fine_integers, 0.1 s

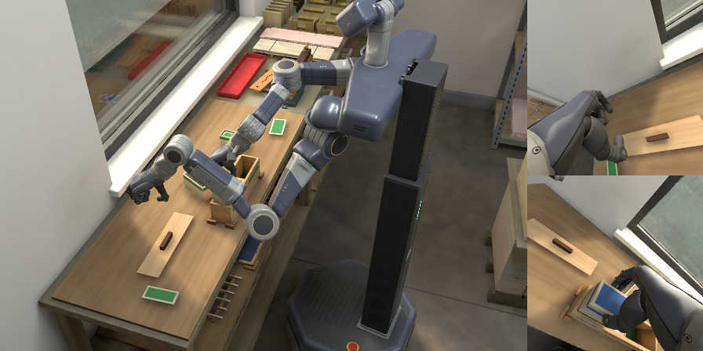R 415 259 973, -5 -1 -100, 99 16 -5, 51, tips 14 12 124, 23 78 125, 6 78 125, -10 43 56, -22 42 51. L 513 502 1030, 0 0 -100, -91 -42 0, 29, tips 16 -16 107, 16 -77 107, 6 -44 74, -10 -40 66, -21 -39 60. Base. Camera -362 1368 2117, 37 -67 -64, -88 -48 -2
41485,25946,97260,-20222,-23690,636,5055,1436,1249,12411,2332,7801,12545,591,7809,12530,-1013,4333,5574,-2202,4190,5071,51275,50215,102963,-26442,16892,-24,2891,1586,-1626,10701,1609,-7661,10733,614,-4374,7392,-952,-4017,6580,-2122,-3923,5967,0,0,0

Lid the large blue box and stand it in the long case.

41524,26125,97239,-20217,-23685,633,3557,1605,3479,12067,2251,6684,12327,635,6702,12306,-1043,4273,5577,-2129,4104,5157,51300,50231,102984,-26440,16886,-32,2901,1582,-1623,10698,1604,-7727,10752,616,-4380,7372,-957,-4020,6533,-2101,-3925,5970,-1,1,0
